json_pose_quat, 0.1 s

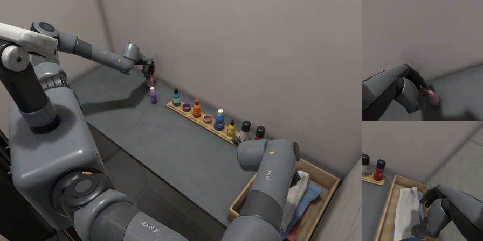R 567 -259 207, -1 -2 -100, 99 -11 -1, 58, tips 17 9 124, 27 84 125, 6 84 125, -16 84 121. L 492 578 89, 0 0 -100, -74 -68 0, 22, tips 17 -28 123, 25 -67 124, 6 -66 125, -14 -65 121. Base. Camera 150 -534 933, 29 63 -72, 89 -46 -4
{"right": {"position": [0.567, -0.259, 0.207], "rotation": [0.005, 0.745, 0.667, -0.010], "gripper": 0.058, "thumb": [0.017, 0.009, 0.124], "index": [0.027, 0.084, 0.125], "middle": [0.006, 0.084, 0.125], "ring": [-0.016, 0.084, 0.121]}, "left": {"position": [0.492, 0.578, 0.089], "rotation": [0.001, 0.916, -0.402, -0.002], "gripper": 0.022, "thumb": [0.017, -0.028, 0.123], "index": [0.025, -0.067, 0.124], "middle": [0.006, -0.066, 0.125], "ring": [-0.014, -0.065, 0.121]}, "base": [0.000, 0.000, 0.000]}

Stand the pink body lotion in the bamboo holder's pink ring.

{"right": {"thumb": [0.017, 0.010, 0.124], "index": [0.027, 0.083, 0.125]}, "left": {"gripper": 0.015, "thumb": [0.017, -0.031, 0.123], "index": [0.025, -0.063, 0.124], "middle": [0.006, -0.061, 0.125], "ring": [-0.014, -0.062, 0.121]}}
